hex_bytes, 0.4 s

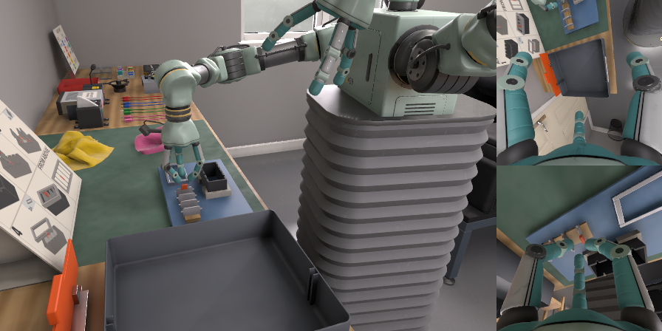R -162 426 822, 0 100 -2, 64 1 77, 21, tips 0 -19 146, 16 10 147, -16 10 147. L 101 118 614, -42 90 11, 78 30 54, 142, tips 0 82 147, 71 -41 147, -71 -41 147. Base. Camera 513, 0 44 90, 100 -1 0

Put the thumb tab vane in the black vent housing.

7FC7FC8417F6817820D90800800800800800800800800800800800800800800800000800800800800800800800800800800800800
